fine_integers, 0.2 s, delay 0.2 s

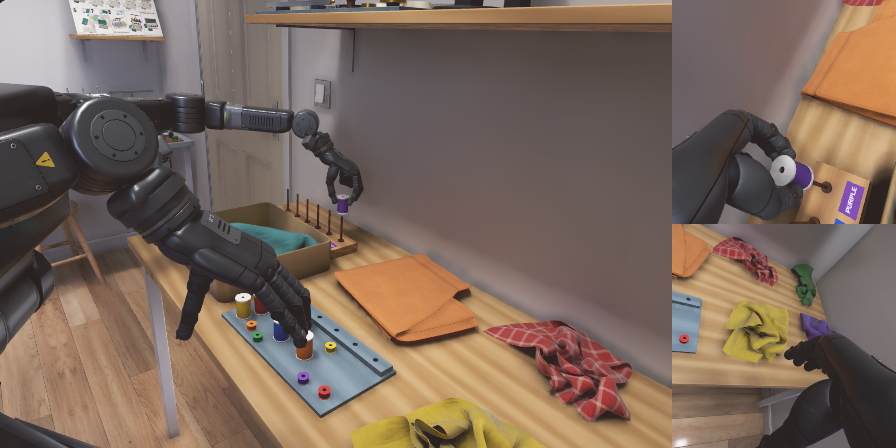R 422 -326 270, 0 0 -100, 100 0 0, 96, tips 15 -12 123, 21 106 124, 4 106 125, -13 107 122, -28 104 102. L 645 405 151, 0 -1 -100, -98 19 0, 25, tips 15 -26 125, 24 -65 125, 7 -66 125, -10 -41 59, -22 -41 53. Base. Camera 456 -741 559, 14 91 -38, 99 -14 3
42157,-32621,27033,-22209,-22194,33,9600,1495,-1203,12306,2112,10565,12424,395,10633,12532,-1255,10668,12163,-2815,10435,10223,64546,40490,15140,19952,-24189,25,2512,1495,-2563,12455,2364,-6546,12546,662,-6603,12513,-1023,-4093,5902,-2168,-4086,5347,0,0,0

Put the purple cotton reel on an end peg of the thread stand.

42138,-32653,27040,-22215,-22198,23,9600,1492,-1200,12307,2112,10562,12425,393,10631,12533,-1256,10666,12164,-2816,10434,10224,64651,40655,14687,20088,-24180,-45,1042,1590,-3274,12271,2368,-6210,12473,649,-6348,12440,-1045,-4116,5890,-2121,-4083,5330,-5,4,1
